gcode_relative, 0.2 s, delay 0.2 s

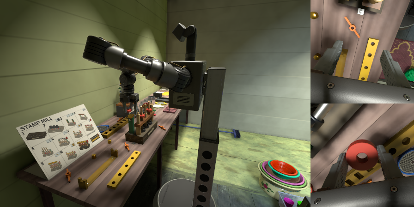R 505 21 193, 1 0 -100, 49 87 1, 49. L 368 214 263, 0 -8 -100, -100 -2 0, 64. Base. Camera -98 996 591, 34 -89 -29, -93 -36 1

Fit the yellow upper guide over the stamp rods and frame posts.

T1 G91 G1 X-20.3 Y-2.9 Z27.6 A-0.2 B0.1 C1.7 S36.3
T2 G91 G1 X-10.7 Y37.5 Z-28.9 A-1.2 B-0.1 C0.5 S64.3
